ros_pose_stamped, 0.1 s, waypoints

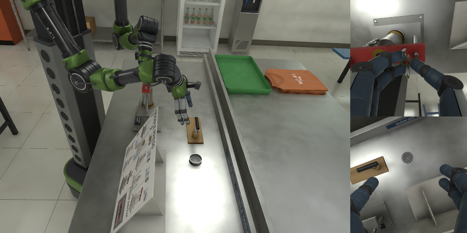R 623 -51 287, 33 11 -94, 31 -95 0, 94, tips 0 -56 146, 12 55 147, -12 55 147. L 345 51 287, -2 6 -100, 38 -92 -6, 6, tips 0 11 145, 12 -14 146, -12 -10 146. Base. Camera 934 -708 853, -38 68 -63, 85 52 5
right_pose: {position: {x: 0.6233, y: -0.0512, z: 0.2874}, orientation: {x: -0.972, y: -0.152, z: -0.176, w: 0.028}}
right_gripper: {position: 0.0942}
right_thumb: {thumb_x: 0.0000, thumb_y: -0.0564, thumb_z: 0.1456}
right_index: {index_x: 0.0115, index_y: 0.0548, index_z: 0.1471}
right_middle: {middle_x: -0.0115, middle_y: 0.0550, middle_z: 0.1470}
left_pose: {position: {x: 0.3453, y: 0.0505, z: 0.2874}, orientation: {x: -0.981, y: -0.193, z: 0.004, w: 0.030}}
left_gripper: {position: 0.0059}
left_thumb: {thumb_x: 0.0000, thumb_y: 0.0110, thumb_z: 0.1448}
left_index: {index_x: 0.0115, index_y: -0.0143, index_z: 0.1463}
left_middle: {middle_x: -0.0115, middle_y: -0.0096, middle_z: 0.1457}
base: {forward: 0.0000, left: 0.0000, turn_left: 0.000}

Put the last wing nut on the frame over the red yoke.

right_pose: {position: {x: 0.6233, y: -0.0510, z: 0.2874}, orientation: {x: -0.971, y: -0.152, z: -0.181, w: 0.026}}
right_gripper: {position: 0.0934}
right_thumb: {thumb_x: 0.0000, thumb_y: -0.0556, thumb_z: 0.1454}
right_index: {index_x: 0.0115, index_y: 0.0545, index_z: 0.1470}
right_middle: {middle_x: -0.0115, middle_y: 0.0554, middle_z: 0.1469}
left_pose: {position: {x: 0.3456, y: 0.0510, z: 0.2879}, orientation: {x: -0.981, y: -0.192, z: 0.003, w: 0.027}}
left_gripper: {position: 0.0000}
left_thumb: {thumb_x: 0.0000, thumb_y: 0.0004, thumb_z: 0.1400}
left_index: {index_x: 0.0115, index_y: -0.0035, index_z: 0.1423}
left_middle: {middle_x: -0.0115, middle_y: -0.0027, middle_z: 0.1428}
base: {forward: -0.0002, left: 0.0003, turn_left: 0.000}
